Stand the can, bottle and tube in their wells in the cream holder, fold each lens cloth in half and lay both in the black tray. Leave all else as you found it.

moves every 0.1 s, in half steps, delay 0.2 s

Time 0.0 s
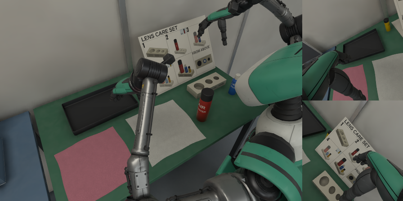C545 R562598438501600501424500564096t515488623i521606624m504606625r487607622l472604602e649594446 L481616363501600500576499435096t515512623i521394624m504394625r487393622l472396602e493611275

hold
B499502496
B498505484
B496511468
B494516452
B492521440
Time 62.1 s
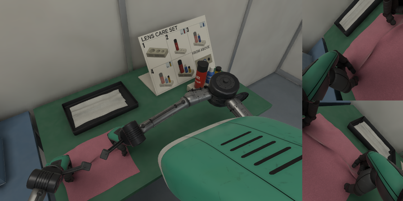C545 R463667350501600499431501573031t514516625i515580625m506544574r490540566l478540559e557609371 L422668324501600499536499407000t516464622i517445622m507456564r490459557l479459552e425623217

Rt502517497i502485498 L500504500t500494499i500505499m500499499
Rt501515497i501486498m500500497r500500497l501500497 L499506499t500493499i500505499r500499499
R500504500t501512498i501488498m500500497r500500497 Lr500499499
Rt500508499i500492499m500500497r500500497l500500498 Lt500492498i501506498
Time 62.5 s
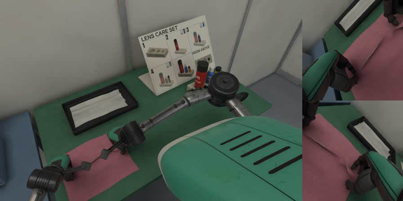C545 R463667350500600499431501573009t516532622i516567624m506544571r490540563l479540557e557609371 L423668324500600499536499407000t516463622i517446623m507455562r490458556l478458551e425623217

R499504501t500506499i500493499m500500497r500500497l500500498 L497506500i501507498r500499499
Rt500506499i501494499m500500497r500500497l500500498
R500504500t500506499i501493499m500500497l500501498 L497504500
Rt500505499m500500497r500501497l500501498 Lt500491498i501507498
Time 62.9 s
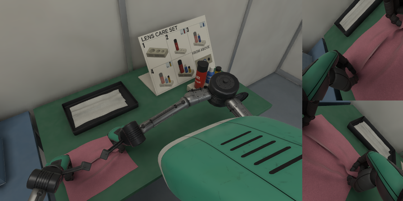C545 R463668351500600500431501573000t516538621i516561623m506544567r490540560l479540555e557609371 L422668324501600499536499407000t516464623i517447623m507455562r490457556l478458551e425623217

Rt500504499i500494499m500500497l500501498
R501506499t500504499i500494498m500501498l500501498 L499506499i501508497
Ri500494498m500501498r500501499 Lt501490497
Rt500504499l500501499 L499506499i502509497
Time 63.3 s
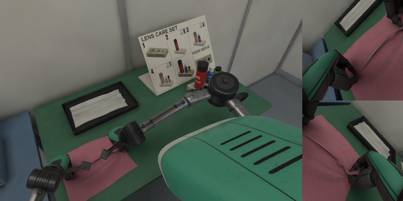C545 R463668351500600500431500573000t516542621i516558623m507544563r490541557l478541552e557609371 L422668324501600499536499407000t516463623i517447623m507455562r490457556l478458551e425623217

Rr499502499
hold
Rt500504499i501494498 Lt500489497
hold
R500502500r500501500 L499504499t500489496i501509496
R500498500 L499500499t500489496i501510496
R499492499 L500492500t500489496
R499482499 L500484500
R499474499 L501476499
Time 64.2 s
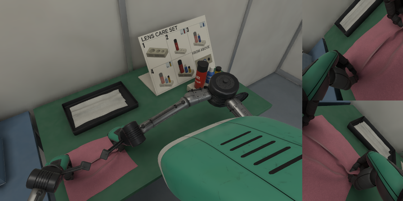C545 R463668350501600499431501573000t516543621i516558623m507545562r490543556l478542551e557609371 L422667324501600499536499407000t516462623i517447624m507455562r490457556l478458551e425623217

R499474499 L501472499
R499480499 L501478499
hold
R500496500 L500498500
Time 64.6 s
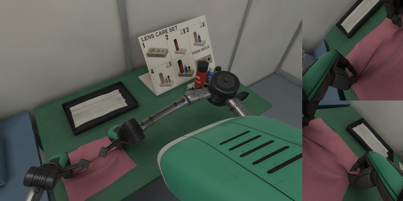C545 R463663350501600499431501573000t516543621i516558623m507545562r490543556l478542551e557607370 L422663324500600499536499407000t516462623i517448624m507455562r490457556l478458551e425622217

hold
hold
R495480507 L497480508
R491460516 L491458516
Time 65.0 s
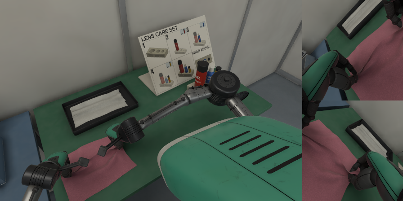C545 R463662350501600499431501573000t516543621i516558623m507545562r490543556l478542551e557607370 L422662324501600499536499407000t516462623i517448624m507455562r490457556l478458551e424622217

R486436526e502472493 L484434527501500501500
R484424533501500501500e499468490 L482420534
R485416546e507470493 L486414547
R491422559 L492422560
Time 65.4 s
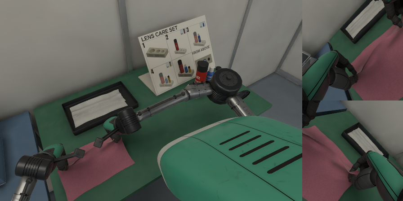C545 R460649356500600500431500573000t516543621i516558623m507545562r490543556l478542551e557602369 L419648330500600500536500407000t516462623i517448624m507455562r490457556l478458551e422620224

R510448580 L510448580
R525474598 L525476598501498501500e490472597
R538498608 L538498608e497474602
R540508609 L540506609
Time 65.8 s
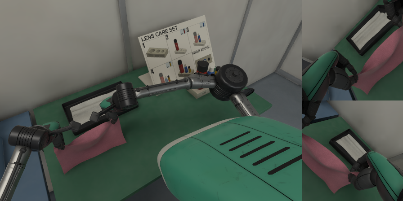C545 R461640370500600500431500573000t516543621i516558623m507545562r490543556l478542551e562601371 L421639344500600499536499407000t516462623i517448624m507455562r490457556l478458551e419614241

R538512608501500501500 L539512607
R529512608504500502500e533518513 L528514606503500503500
R507512604507500505500e511514506 L505514605508500506500
R482512597512500508500e487512501 L481512600512500508500
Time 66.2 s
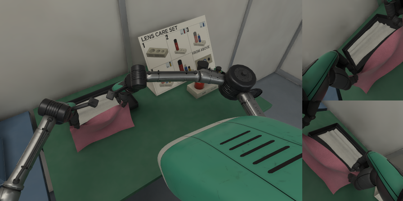C545 R468642394499600501431499573000t516543621i516558623m507545562r490543556l478542551e570605374 L428641368499600500536500407000t516462623i517448624m507455562r490457556l478458551e421611262

R462518587516502509500 L461518588516500509500
R454526581518502511500i501493499 L453528579519500512500
R453534574519500512500 L450536574520500514500
R455540567519500512500t501505498i501493498 L456542568519500512500e512522532
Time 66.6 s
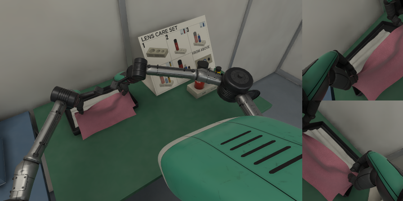C545 R462645411494599509432489572000t516543621i516557623m507545562r490543556l478542551e566608374 L422645385494599508536510407000t516462623i517448624m507455562r490457556l478458551e425613275

R461548559518500511500t501507498i501493497 L463550560519502512500
R464554550518500511500i501493497 L466554552518502511500
R471556542516500509500 L469558544516500509500
R472552535514500509500e474528491 L474554537515500508500
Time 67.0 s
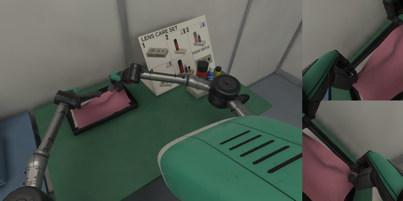C545 R453656425486597522433475570000t516542622i516557623m507545562r490543556l478542551e559615373 L413655399486597521534525409000t516462623i517447624m507455562r490457556l478458551e428618282

R478544530511500509500e476522492 L478546530512500508500
R482534522509500508500 L483536523509500508500
R491520511 L491520514
hold
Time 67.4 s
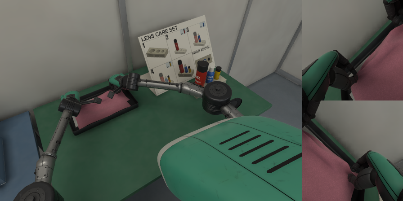C545 R449664431482594528435467568000t516542622i516557623m507545562r490543556l478542551e554621371 L409663405482594528533532411000t516462623i517447624m507455562r490457556l478458551e430623286

L499500499
hold
L499500499501500499500
hold
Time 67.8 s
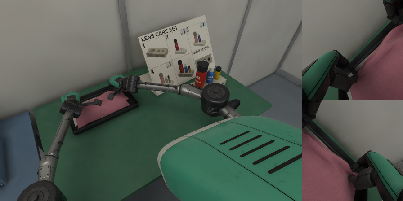C545 R449664432481594529435466568000t516542622i516557623m507545562r490543556l478542551e554621371 L408664406481594528533533412000t516462623i517447624m507455562r490457556l478458551e430624286

hold
hold
R500498500
hold
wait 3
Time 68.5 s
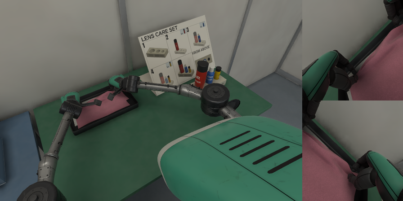C545 R449664432481594529435466568000t516542622i516557623m507545562r490543556l478542551e553621371 L408664406482594529533534412000t516462623i517447624m507455562r490457556l478458551e430624286

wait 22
R495498507 L497498505
R491498514 L494498511
R489500518 L491498516
R489500518 L491498516
R489498518 L491498516
R491498516 L494498514
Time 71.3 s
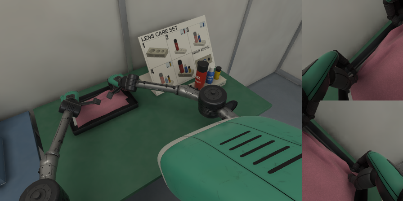C545 R447664434481594529435466568000t516542622i516557623m507545562r490543556l478542551e549623369 L407664408482594529533533412000t516462623i517447624m507455562r490457556l478458551e432624289

R494498511
hold
hold
hold
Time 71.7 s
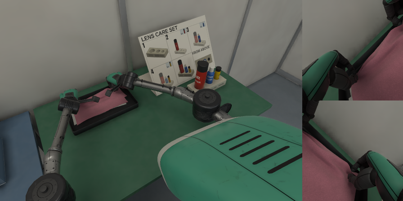C545 R445664437481594528435466568000t516542622i516557623m507545562r490543556l478542551e545624366 L405664410482594529533533412000t516462623i517447624m507455562r490457556l478458551e433625291

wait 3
L500498500
hold
R500498500t501504498i501495498m500500501 L499498501t501493497i501507497m500500501r500500501l500500501
R499498501t500492501i500505501m500500502r500498504l500499501 L499498501t500504500i499495500m500500504r500502503
R497496503t499479503i499516502m500499507r500497508l501498504 L498496504t499517501i498481501m500500506r500502506l501502505
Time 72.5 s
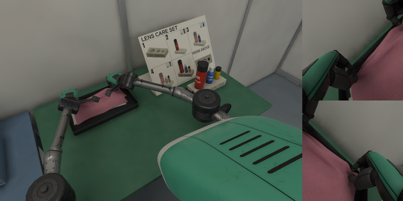C545 R445664437481594529435466568000t516542622i516557623m507545562r490543556l478542551e545624366 L405664410482594529533534412000t516462623i517447624m507455562r490457556l478458551e434625291

R497494505t499475503i498520502m500499510r500498506l501498505 L497494505t499521502i498476502m500501507r500502509l501503507
R495492507i499515501 L494490508t500518501
R495490510t500488500i499510501r500500502 L495488510l500501504
R495486510t500492500i499510501m500500502r500500502l500500502 L497484508m499500505r500500502
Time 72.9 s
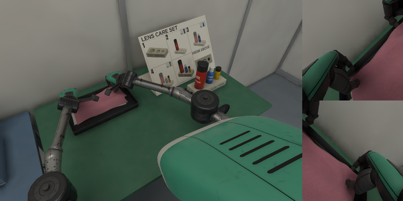C545 R444663438481594529435466568020t515522625i516570625m507543572r490540563l479540556e543624364 L404663411482594529533533412024t515480624i515426626m507456570r490460564l479461558e435625293

R497476508i499509501r500500502 L495476507t500501500l500500501
R498460504t500499500i499507500r500500502l500500502 L497460503m500500503
R501446499499502499500t500502500i500500499 L500444497499498501500
R507432493497502497500i500497500l500500501 L502432490496496498500e503462497
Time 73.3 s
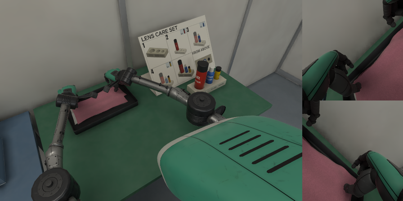C545 R444659440481594529435466568032t515515625i515580626m507543574r490540565l478540558e539622362 L404658413482594529533533412028t515483624i515423626m506456574r490460566l479461559e436623295

R513424488493504495500 L504424483493496495500
R525422480490506495500 L507424469491494492500
R536426465486508494500l501499501 L516426451488490489500
R551432452484510491500e566448535 L524434433485488489500
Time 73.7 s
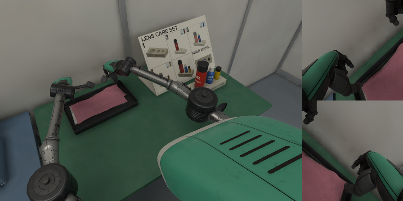C545 R446645437484596525436471571028t515517625i515577626m507543574r490540566l478540559e541615362 L404644410484596525536529411028t515483624i515423626m506456574r490460566l479461559e436615294

R562442437481512490500e573448534 L530442420484488488500
R568458426481512490500e579456532 L534458408482488486500
R571472421479512489500e576470526 L538470402481488485500
R568480423479510489500e567474518 L538480404482490486500
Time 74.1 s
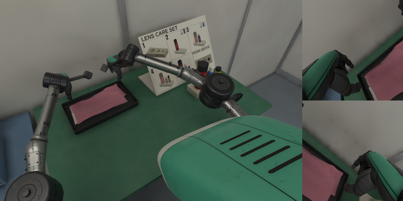C545 R460633423493599514441484579028t515517625i515577626m507543574r490540566l479539560e555605369 L411632391491599512546515413028t515483624i515423626m506456574r490460566l479461559e430608284

R564488427481510490500 L538488410484490488500e478484445
R555494438485508492500 L531494424485492489500e484486455
R544496450488506495500 L528496441489494491500
R529502466490504495500 L518502460492496494500
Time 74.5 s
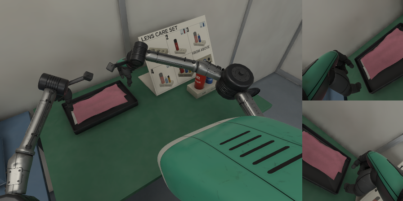C545 R471630411498600505445495584028t515517625i515577626m507543574r490540566l479539560e568601373 L418630376497600503552504415028t515483624i515423626m506456574r490460566l479461559e425605272

R512500484 L508502482
hold
hold
hold
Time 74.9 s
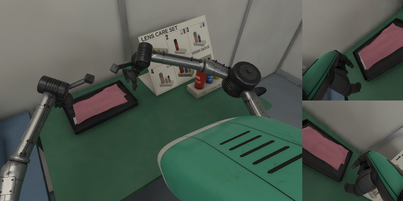C545 R475630406500600501447499585028t515517625i515577626m507543574r490540566l479539560e571601373 L420630371499600500553500416028t515483624i515423626m506456574r490460566l479461559e424605269

R498504504t500503500i500496500 L505502506503504500500t500497500i500504500
R497510511501498501500t500505500i500494500 L512508513506510500500t500495500i500506500
R490516519503496503500i500494500 L520516525508520500500i500506500
R489520526505494503500t500505500i500493500 L526522536511526501500t500496500i500506500
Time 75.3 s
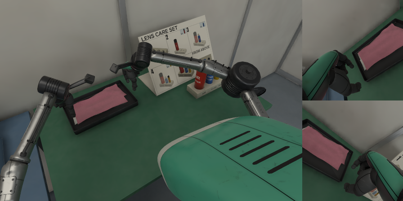C545 R474631407500600501446499584025t515519625i515574626m507543574r490540566l479539560e571601373 L421631372499600501551502414025t515481624i515426626m506456574r490460566l479461559e424606269

R484524530505494503500t500504500i500493500 L531526544513532502500t500496500i500507500
R482526534505494503500t500504500i500493500 L534530547515534502500i500507500
R482528534507492505500t500505500i501493500 L535530549518536502500t499496500i500507500
R484528536507492505500t500505500i501493500 L535530549518536502500t500496500i501507500e501524513
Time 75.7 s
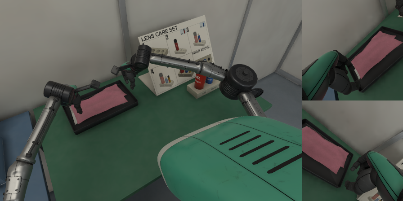C545 R471636413498600504443496582016t515524625i515566626m507543574r490540566l479539560e569604374 L427636381499600510532509406016t515476624i515434626m507456574r490460566l479461559e424610271

R484528536505492506500t500505500i501493500 L535530549518536502500t500496500i501507500e503520516
R484528536505492506500t500505500i501494500 L535530549517536501500t500496500i501506500e506526522
R484526533507492505500t500505500 L533530546517536501500t500495500
R485526532507492505500t500505500 L529528541515536502500t500495500
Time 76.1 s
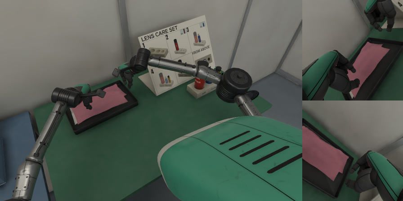C545 R467641421494600507438490578006t515530625i516558626m507543574r490540566l479539560e567608374 L434642391502598521507521403008t515472624i516442626m507456574r490460566l479461559e425615275

R486522526507492505500t500506500 L522524531517534504500t500495500
R487524525505492506500t500502499i500498499 L518522527515532502500t500495500
R486538526505494506500t500503500i499500500 L519534531511522501500t500495500
R484554533 L522548540t500498499i500503499
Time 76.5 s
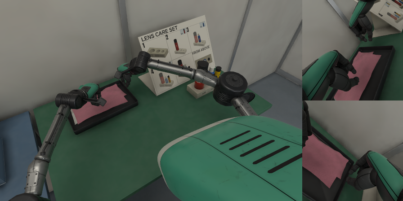C545 R464647427490599511434485574000t515536625i517556626m507543574r490540566l479539560e565612374 L439647399506595531484532407001t515466624i516444626m507456574r490460566l479461559e426622279

R486562529i500501500e476524494 L520556538503502500500t500494498i501507497m500500498r500500498l500500499
R488556519 L514552531t500499500i500500499m499500500r499500500l501500500
R492546509503500500500 L506546519i500498501
R496538504 L505536512m500500501r500500501l500500501
